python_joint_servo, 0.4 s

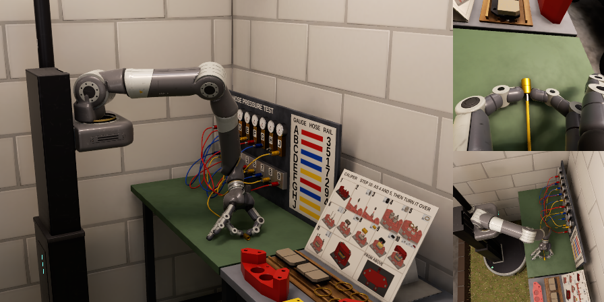R joints 36 81 28 96 106 -85 94, 477 -280 12, -21 -68 -70, -98 18 13, 10, tips 0 -20 158, 30 113 166, 0 13 159, -30 119 162. Torso joints 987. Base. Camera -509 -1946 830, 47 85 -26, 88 -48 -1
arm.servo_j([0.620, 1.405, 0.481, 1.681, 1.852, -1.477, 1.633])
arm.gripper.move(0.010)
arm.move_thumb(0.000, -0.020, 0.158)
arm.move_index(0.030, 0.113, 0.166)
arm.move_middle(0.000, 0.013, 0.159)
arm.move_ring(-0.030, 0.119, 0.162)
torso.move(0.987)
base.move(0.000, 0.000, 0.000)

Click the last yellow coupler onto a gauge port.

arm.servo_j([0.634, 1.336, 0.480, 1.777, 1.828, -1.458, 1.654])
arm.gripper.move(0.000)
arm.move_thumb(0.000, -0.007, 0.150)
arm.move_index(0.030, 0.115, 0.165)
arm.move_middle(0.000, -0.005, 0.149)
arm.move_ring(-0.030, 0.112, 0.168)
